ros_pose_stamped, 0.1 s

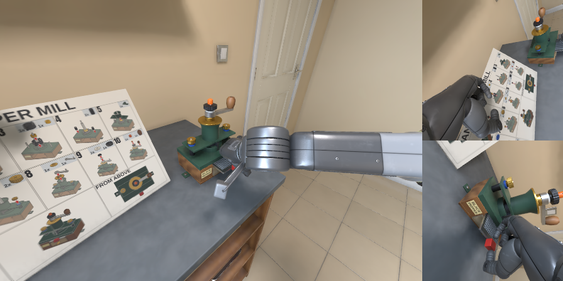R 578 -80 54, 38 -31 -87, 78 61 12, 15, tips 17 26 107, 17 68 108, 6 43 72, -10 41 61, -21 39 56. L 397 317 303, 0 0 -100, -100 0 0, 14, tips 17 -27 106, 17 -68 108, 6 -44 74, -10 -40 66, -21 -39 59. Base. Head 0 17. Camera 216 1 366, 85 0 -52, 0 -100 0
right_pose: {position: {x: 0.5783, y: -0.0795, z: 0.0539}, orientation: {x: 0.437, y: 0.863, z: -0.057, w: 0.248}}
right_gripper: {position: 0.0150}
right_thumb: {thumb_x: 0.0167, thumb_y: 0.0257, thumb_z: 0.1068}
right_index: {index_x: 0.0171, index_y: 0.0681, index_z: 0.1076}
right_middle: {middle_x: 0.0063, middle_y: 0.0432, middle_z: 0.0716}
right_ring: {ring_x: -0.0099, ring_y: 0.0411, ring_z: 0.0614}
right_little: {little_x: -0.0215, little_y: 0.0393, little_z: 0.0556}
left_pose: {position: {x: 0.3967, y: 0.3169, z: 0.3035}, orientation: {x: -0.708, y: 0.707, z: 0.001, w: 0.002}}
left_gripper: {position: 0.0143}
left_thumb: {thumb_x: 0.0171, thumb_y: -0.0265, thumb_z: 0.1064}
left_index: {index_x: 0.0171, index_y: -0.0680, index_z: 0.1080}
left_middle: {middle_x: 0.0062, middle_y: -0.0436, middle_z: 0.0739}
left_ring: {ring_x: -0.0100, ring_y: -0.0402, ring_z: 0.0657}
left_little: {little_x: -0.0211, little_y: -0.0389, little_z: 0.0593}
base: {forward: 0.0000, left: 0.0000, turn_left: 0.000}
head: {pan: -0.001, tilt: 0.297}

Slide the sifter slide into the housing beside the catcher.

right_pose: {position: {x: 0.5703, y: -0.0877, z: 0.0658}, orientation: {x: 0.430, y: 0.865, z: -0.066, w: 0.248}}
right_gripper: {position: 0.0152}
right_thumb: {thumb_x: 0.0167, thumb_y: 0.0258, thumb_z: 0.1068}
right_index: {index_x: 0.0172, index_y: 0.0689, index_z: 0.1077}
right_middle: {middle_x: 0.0063, middle_y: 0.0438, middle_z: 0.0735}
right_ring: {ring_x: -0.0100, ring_y: 0.0400, ring_z: 0.0650}
right_little: {little_x: -0.0215, little_y: 0.0395, little_z: 0.0588}
left_pose: {position: {x: 0.3966, y: 0.3168, z: 0.3036}, orientation: {x: -0.708, y: 0.707, z: 0.001, w: 0.002}}
left_gripper: {position: 0.0147}
left_thumb: {thumb_x: 0.0171, thumb_y: -0.0266, thumb_z: 0.1064}
left_index: {index_x: 0.0169, index_y: -0.0679, index_z: 0.1079}
left_middle: {middle_x: 0.0062, middle_y: -0.0439, middle_z: 0.0738}
left_ring: {ring_x: -0.0101, ring_y: -0.0402, ring_z: 0.0656}
left_little: {little_x: -0.0208, little_y: -0.0389, little_z: 0.0594}
base: {forward: 0.0000, left: -0.0001, turn_left: -0.001}
head: {pan: 0.000, tilt: 0.299}
